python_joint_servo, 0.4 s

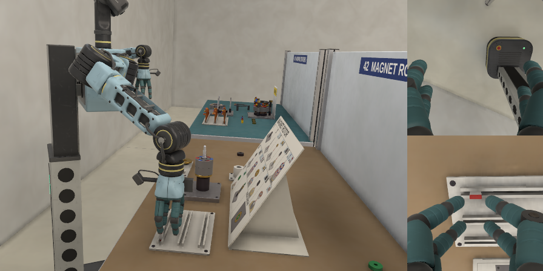R joints 74 124 -109 77 108 -61 -113, 81 -709 899, 0 0 -100, 50 86 0, 24, tips 19 -20 131, 19 20 131, -19 19 131, -19 -20 131. L joints 93 99 -79 136 -80 100 -52, 309 350 1076, 0 0 -100, 0 -100 0, 112, tips 19 66 131, 19 -66 131, -19 -66 131, -19 66 131. Torso joints 744. Base. Camera -195 -1451 1314, 42 88 -23, 91 -42 5
right.servo_j([1.286, 2.168, -1.906, 1.350, 1.889, -1.063, -1.971])
right.gripper.move(0.024)
right.move_thumb(0.019, -0.020, 0.131)
right.move_index(0.019, 0.020, 0.131)
right.move_middle(-0.019, 0.019, 0.131)
right.move_ring(-0.019, -0.020, 0.131)
left.servo_j([1.627, 1.721, -1.373, 2.368, -1.395, 1.754, -0.908])
left.gripper.move(0.112)
left.move_thumb(0.019, 0.066, 0.131)
left.move_index(0.019, -0.066, 0.131)
left.move_middle(-0.019, -0.066, 0.131)
left.move_ring(-0.019, 0.066, 0.131)
torso.move(0.744)
base.move(0.000, 0.000, 0.000)

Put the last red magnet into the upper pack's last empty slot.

right.servo_j([1.285, 2.165, -1.906, 1.352, 1.887, -1.061, -1.966])
right.move_thumb(0.019, -0.021, 0.131)
